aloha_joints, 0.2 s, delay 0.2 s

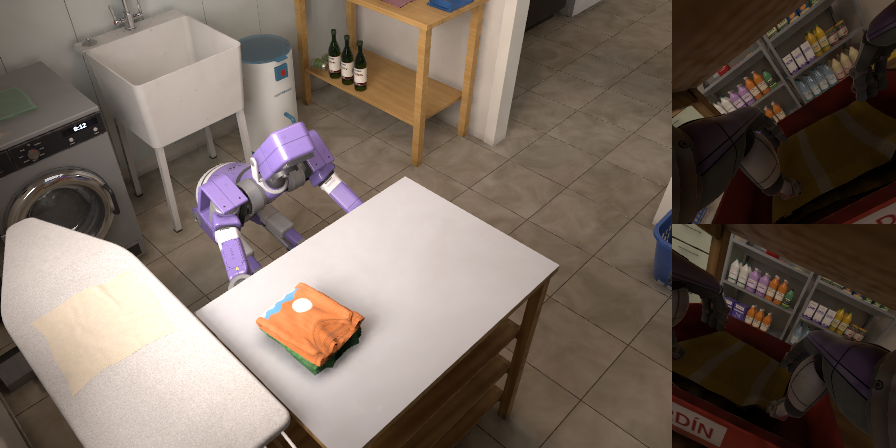R joints 117 30 -72 87 27 -55 68, 787 -53 574, 34 21 -92, 94 -1 34, 55, tips 15 12 125, 21 81 125, 4 81 125, -13 82 122. L joints 97 14 -32 83 10 -68 31, 804 100 574, 34 -3 -94, -94 1 -34, 62, tips 15 -8 124, 21 -85 125, 4 -85 125, -13 -86 122. Torso joints 23. Base. Camera 1569 -947 2102, -55 49 -67, 69 73 -3
[1.694, 0.245, -0.562, 1.449, 0.173, -1.191, 0.546, 0.65, 0.015, -0.008, 0.124, 0.021, -0.085, 0.125, 0.004, -0.085, 0.125, -0.013, -0.086, 0.122, 2.041, 0.516, -1.255, 1.516, 0.477, -0.967, 1.189, 0.57, 0.015, 0.012, 0.125, 0.021, 0.081, 0.125, 0.004, 0.081, 0.125, -0.013, 0.082, 0.122, 0.023, 0.000, 0.000, 0.000]

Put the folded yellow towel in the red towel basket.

[1.695, 0.245, -0.562, 1.449, 0.173, -1.192, 0.546, 0.65, 0.015, -0.009, 0.124, 0.021, -0.086, 0.125, 0.004, -0.085, 0.125, -0.013, -0.086, 0.122, 2.077, 0.488, -1.278, 1.437, 0.502, -0.923, 1.171, 0.57, 0.015, 0.012, 0.125, 0.021, 0.081, 0.125, 0.004, 0.082, 0.125, -0.013, 0.082, 0.122, 0.022, 0.000, 0.000, 0.000]
